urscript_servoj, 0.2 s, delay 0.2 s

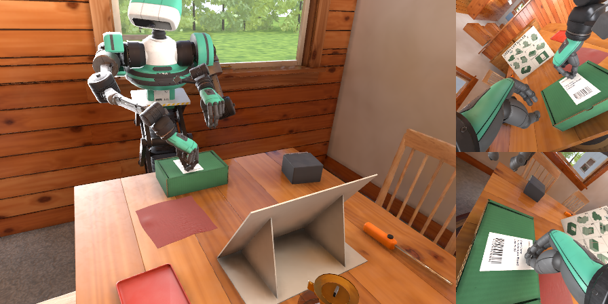R joints 82 13 -71 45 94 -61 -49, 653 -17 90, 1 -1 -100, 32 95 0, 0, tips 15 44 124, 23 51 125, 6 49 125, -10 43 56, -22 42 51. L joints 37 14 -29 122 -3 -100 36, 528 105 192, 21 2 -98, -97 -12 -21, 18, tips 15 -30 125, 23 -63 125, 6 -63 125, -10 -40 66, -22 -39 59. Torso joints 222. Base. Camera 1580 -227 607, -84 33 -44, 35 94 4
servoj([1.4247, 0.2225, -1.2461, 0.7822, 1.6480, -1.0705, -0.8544]) # right
rq_move(255) # right
set_thumb([0.015, 0.044, 0.124]) # right
set_index([0.023, 0.051, 0.125]) # right
set_middle([0.006, 0.049, 0.125]) # right
set_ring([-0.010, 0.043, 0.056]) # right
set_little([-0.022, 0.042, 0.051]) # right
servoj([0.6406, 0.2414, -0.5049, 2.1335, -0.0529, -1.7472, 0.6311]) # left
rq_move(208) # left
set_thumb([0.015, -0.030, 0.125]) # left
set_index([0.023, -0.063, 0.125]) # left
set_middle([0.006, -0.063, 0.125]) # left
set_ring([-0.010, -0.040, 0.066]) # left
set_little([-0.022, -0.039, 0.059]) # left
set_torso([0.222])
set_base([0.000, 0.000, 0.0000])

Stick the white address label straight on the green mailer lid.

servoj([1.4217, 0.2149, -1.2463, 0.7634, 1.6478, -1.0675, -0.8670]) # right
set_thumb([0.017, 0.056, 0.119]) # right
set_index([0.022, 0.046, 0.123]) # right
set_middle([0.005, 0.043, 0.122]) # right
set_ring([-0.011, 0.043, 0.056]) # right
set_little([-0.022, 0.042, 0.052]) # right
servoj([0.6449, 0.2380, -0.5062, 2.1218, -0.0532, -1.7418, 0.6311]) # left
set_middle([0.006, -0.063, 0.126]) # left
set_little([-0.021, -0.040, 0.058]) # left
set_base([0.000, 0.000, 0.0001])
